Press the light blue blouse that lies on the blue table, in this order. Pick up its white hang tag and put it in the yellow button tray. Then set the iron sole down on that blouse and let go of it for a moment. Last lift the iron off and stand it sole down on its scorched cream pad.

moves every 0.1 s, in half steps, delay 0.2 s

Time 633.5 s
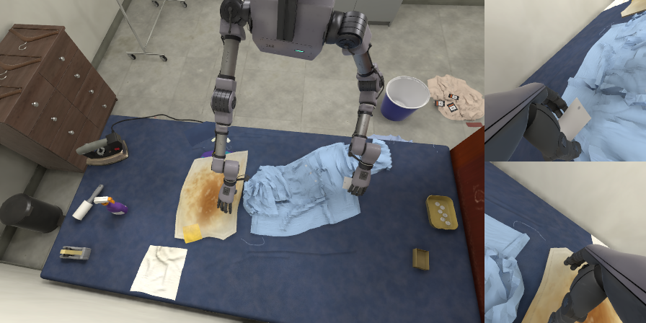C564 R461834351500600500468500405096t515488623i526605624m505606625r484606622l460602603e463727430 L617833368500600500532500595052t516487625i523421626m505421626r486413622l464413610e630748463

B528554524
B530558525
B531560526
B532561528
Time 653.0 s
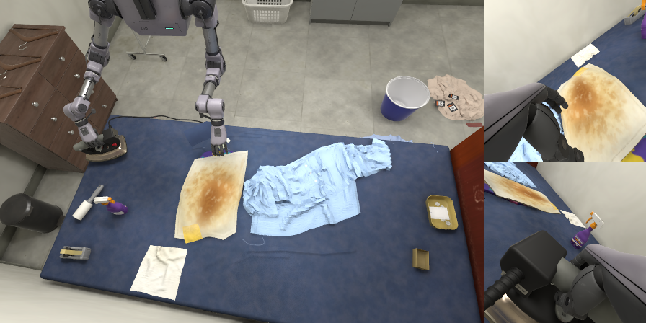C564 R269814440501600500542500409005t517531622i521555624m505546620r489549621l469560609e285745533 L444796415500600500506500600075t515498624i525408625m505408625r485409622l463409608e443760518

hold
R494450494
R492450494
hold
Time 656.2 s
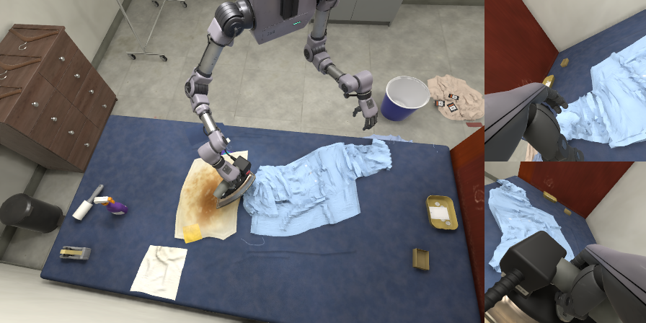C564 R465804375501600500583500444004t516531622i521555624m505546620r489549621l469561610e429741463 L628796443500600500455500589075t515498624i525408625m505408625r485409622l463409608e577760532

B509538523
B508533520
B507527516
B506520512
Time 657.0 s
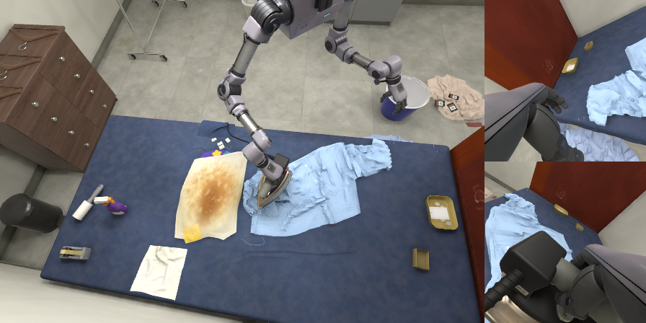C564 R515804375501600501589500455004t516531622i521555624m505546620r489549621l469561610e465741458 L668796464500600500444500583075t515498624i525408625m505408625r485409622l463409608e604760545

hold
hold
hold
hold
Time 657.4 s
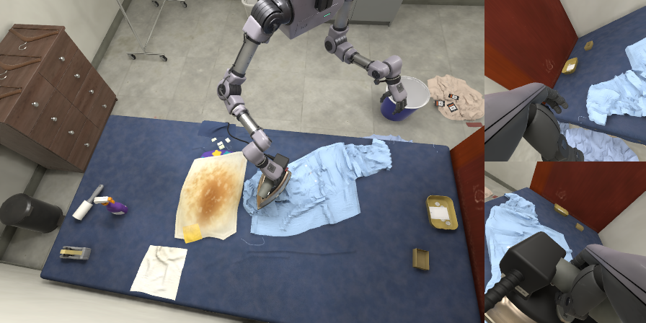C564 R515804375500600500589500455004t516531622i521555624m505546620r489549621l469561609e465741458 L668796464500600500443500582075t515498624i525408625m505408625r485409622l463409608e604760544

hold
R498476493
hold
hold
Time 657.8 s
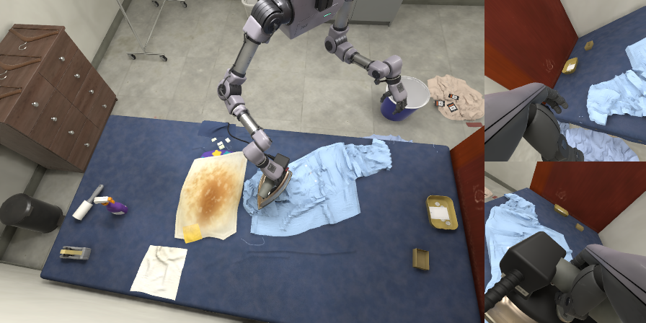C564 R515804375500600501589500455004t516531622i521555624m505546620r489549621l469561609e465741458 L669796464500600500443500582075t515498624i525408625m505408625r485409622l463409608e604760545

R512476489499516502500
R526478486499532502500
R536480484500538500500
R537478482500538500500
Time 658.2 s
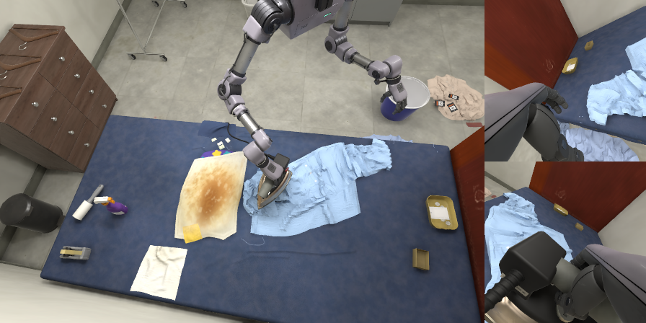C564 R516804375500600501588500452004t516531622i521555624m505546620r489549621l469561610e466742459 L668796464500600500443500582075t515498624i525408625m505408625r485409622l463409608e604760545

R534476482499538502500
R531476482497538503500
R531478482497538503500
R534478482497538500500
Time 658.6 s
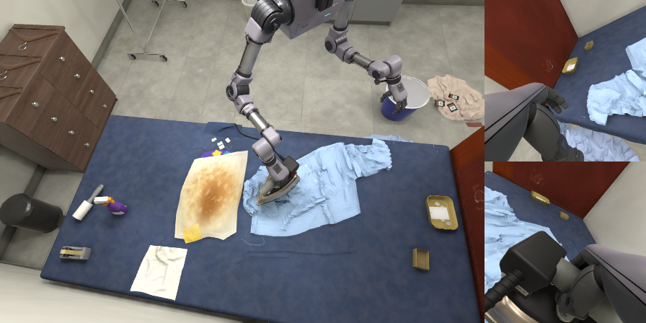C564 R523805374500600501571501430004t516531622i521555624m505546620r489549621l469561610e475749463 L669796464500600500443500582075t515498624i525408625m505408625r485409622l463409608e604760545

R537478482497538500500
R534476482499538502500
R534476482499538502500
R533476481499538502500
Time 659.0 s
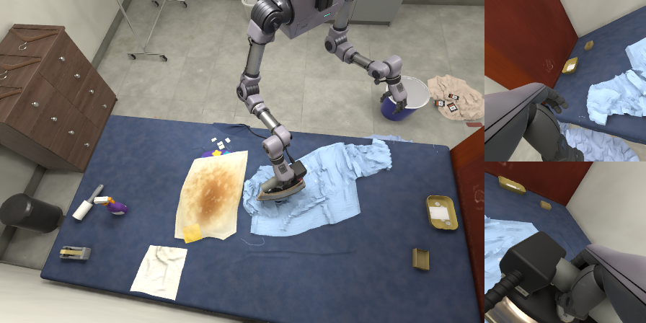C564 R529807372500600501552501415004t516531622i521555624m505546620r489549621l469561609e488754467 L668796464500600500443500582075t515498624i525408625m505408625r485409622l463409608e604760545

R534476482499536502500
R536476481499538502500
R536476481499538502500
R533476481497538503500
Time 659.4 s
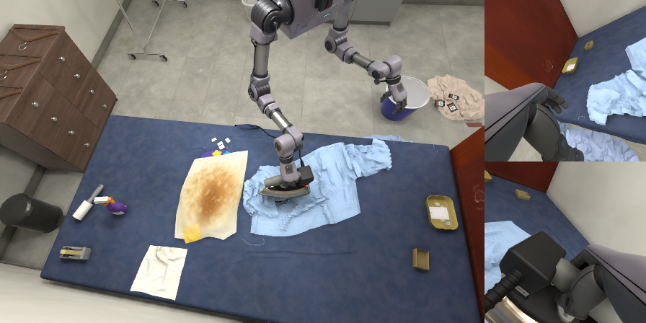C564 R536808370500600501527501404004t516531622i521555624m505546620r489549621l469561609e501757469 L668796464500600500443500582075t515498624i525408625m505408625r485409622l463409608e604760545

R533476481497538503500
R533476481499538502500
R533478481499538502500
R531478480497538500500
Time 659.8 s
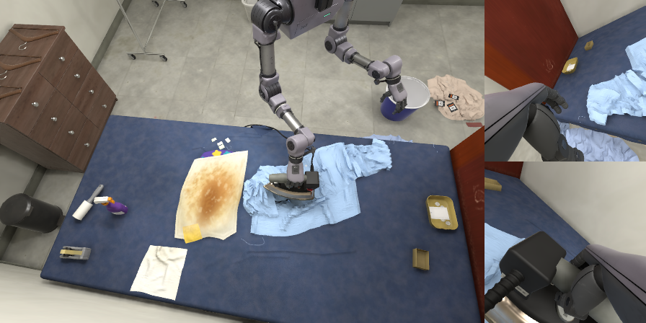C564 R543809368500600501496501400004t516531622i521555624m505546620r489549621l469561610e515757468 L668796464500600500443500582075t515498624i525408625m505408625r485409622l463409608e604760545

R527482481499538502500
R524484481499538502500
R526494483499530502500
R526504483499522502500
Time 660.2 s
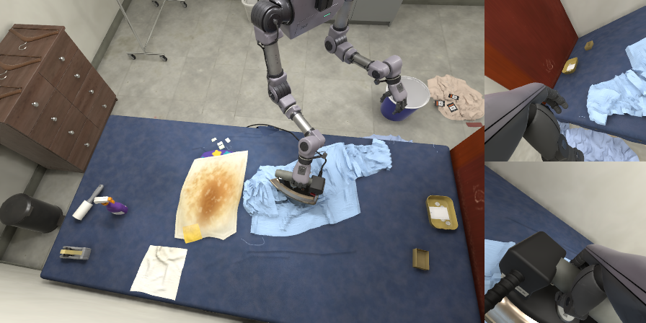C564 R549811367500600501469500405004t516531622i521555624m505546620r489549621l469561610e525755465 L668796464500600500443500582075t515498624i525408625m505408625r485409622l463409608e604760545

R520518483499514502500
R513522485
R503520487
R501514487
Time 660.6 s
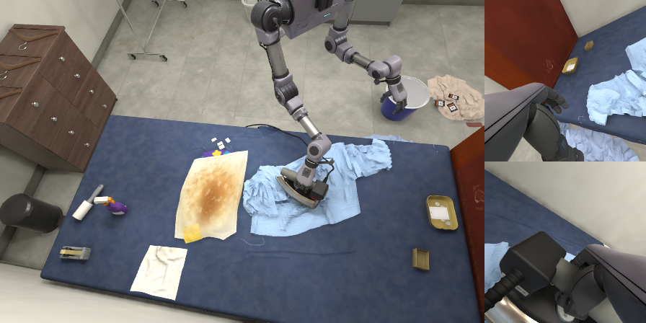C564 R554818366499600500453500412004t516531622i521555624m505546620r489549621l469561609e533752460 L669796464500600500443500582075t515498624i525408625m505408625r485409622l463409608e604760545

R502504486498500499500
R503496487
R502492491
hold
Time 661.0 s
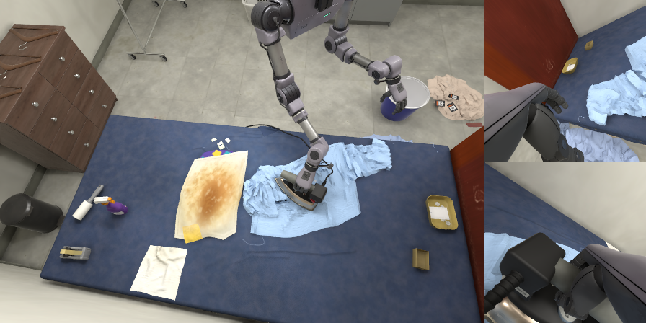C564 R554826365499600500453500412004t516531622i521555624m505546620r489549621l469560609e534750456 L668796464500600500443500582075t515498624i525408625m505408625r485409622l463409608e604760545

hold
hold
R501496496
R501502496
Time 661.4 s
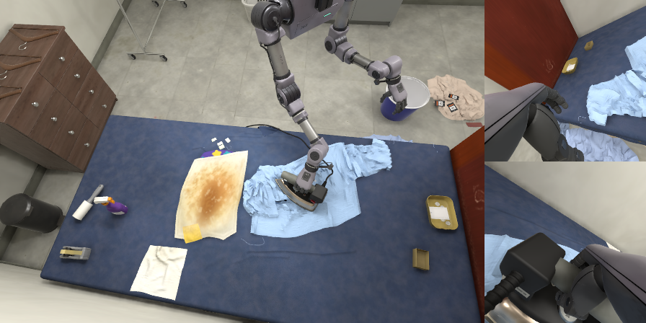C564 R554826364499600500453499412003t516532621i521555624m505546620r489549621l469560609e534750456 L668796464500600500443500582075t515498624i525408625m505408625r485409622l463409608e604760545

hold
hold
R500500500
hold
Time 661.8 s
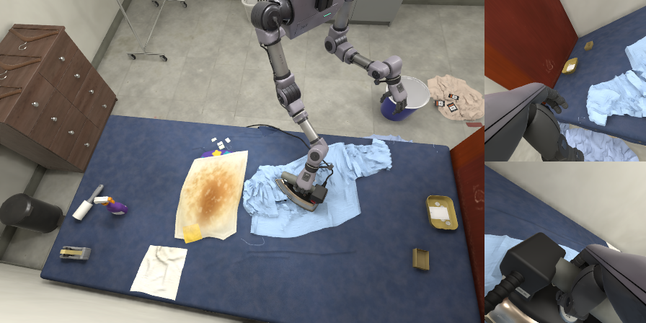C564 R555826364499600499453499412002t515533621i521554624m505545620r489548620l469560609e534750455 L668796464500600500443500582075t515498624i525408625m505408625r485409622l463409608e604760545

hold
R500498500t503524491i499484494r500498499
R500512500t501510497i499493498r500499500l500499500
Rt500499500i500499500r500501500l500501500
